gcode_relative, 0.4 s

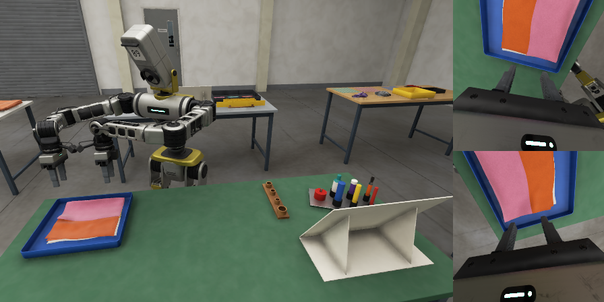R 514 -217 192, 13 7 -99, 88 46 15, 50. L 428 -52 192, 13 7 -99, -88 -46 -15, 51. Base. Camera 1088 667 738, -85 -28 -44, -32 95 1

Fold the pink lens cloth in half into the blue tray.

M2
